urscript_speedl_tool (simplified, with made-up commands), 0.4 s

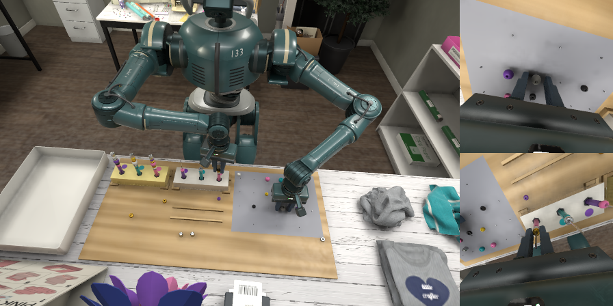R -14 731 529, 0 100 -1, -98 1 22, 14. L 217 823 432, -1 100 0, -100 -1 6, 32. Base. Camera 1647, 3 77 64, 100 -3 0

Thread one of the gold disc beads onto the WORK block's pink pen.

right: speedl(in_tool([0.000, 0.000, 0.000, 0.00, 0.00, 0.00]), a=5)
right: rq_move(190)
left: speedl(in_tool([0.000, 0.000, 0.000, 0.00, 0.00, 0.00]), a=5)
left: rq_move(222)
set_base([0.000, 0.000, 0.000])
